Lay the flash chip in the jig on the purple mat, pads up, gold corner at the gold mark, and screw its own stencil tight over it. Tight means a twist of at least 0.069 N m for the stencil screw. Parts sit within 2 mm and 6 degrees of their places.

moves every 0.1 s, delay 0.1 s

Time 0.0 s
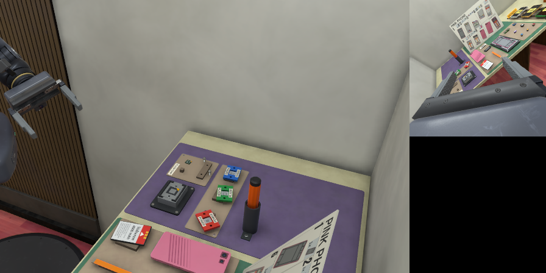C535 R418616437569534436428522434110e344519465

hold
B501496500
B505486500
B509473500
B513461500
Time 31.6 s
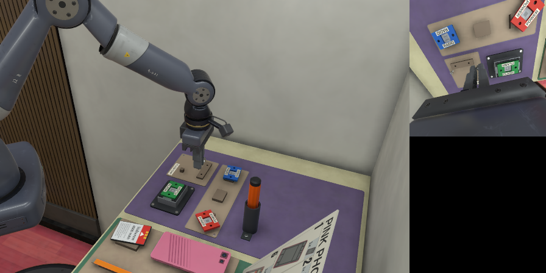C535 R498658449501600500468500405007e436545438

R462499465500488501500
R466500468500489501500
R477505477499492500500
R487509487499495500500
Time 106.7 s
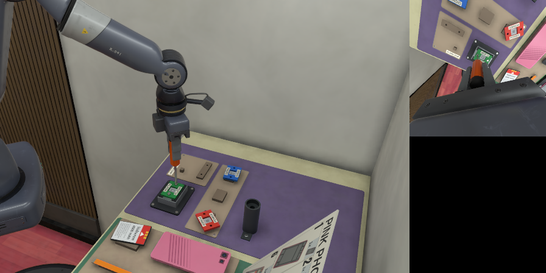C535 R484642441501600500536500407023e419531431

hold
R499500499500502500500
R499495499500500500500
R499486499500499500500
R500476499500497500500
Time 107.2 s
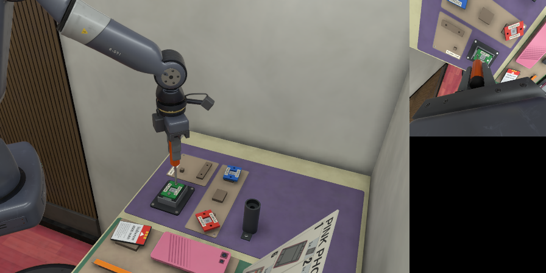C535 R484642441501600500536500407023e418531431

R506472495500483500500
R513473490499468501500
R517481486499457501500
R520489485500450500500
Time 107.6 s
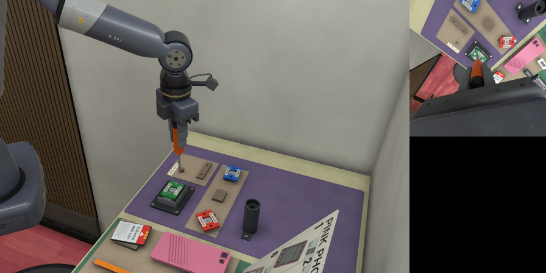C535 R488630439500600500565500424023e415529430

R521494484500447500500
R521494484499446500500
R521494484499447500500
R521494484500447500500
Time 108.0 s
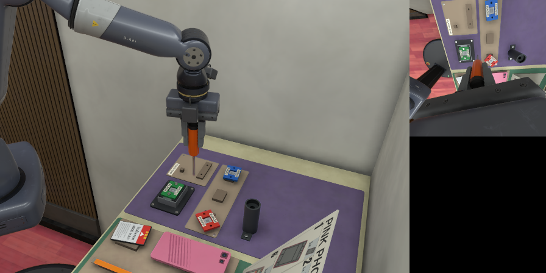C535 R498627432500600500600500492023e421532428

R521494484500446500500
R521494485500447500500
R521494485500447500500
R520494484500447500500
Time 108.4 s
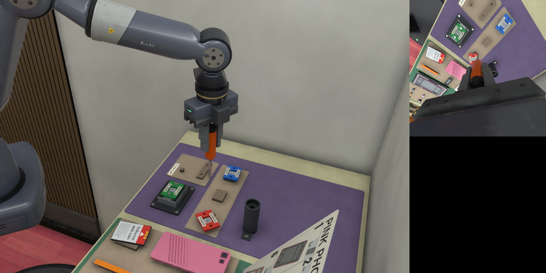C535 R508625426500600500576500565023e427536425

R520494484500446499500
R520494485499446499500
R521493486499447500500
R521493485499447500500
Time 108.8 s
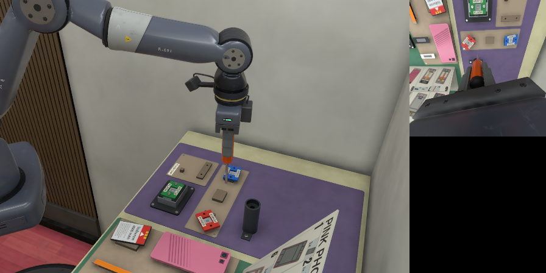C535 R517622420500600500505500600023e434542422

R520494485500447500500
R520494486500446500500
R519495486499448500500
R517498487499453500500
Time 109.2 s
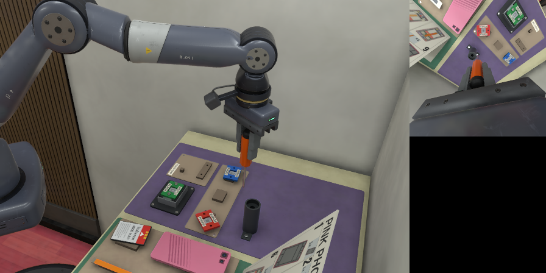C535 R527620414500600500432500574023e442550420

R511506491500468500500
R506514495500483500500
R501513498
R499508500500498499500
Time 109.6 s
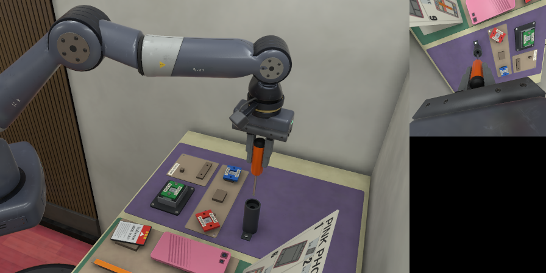C535 R532624410499600500408499540023e448557418

R499502500
hold
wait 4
R498499500
hold
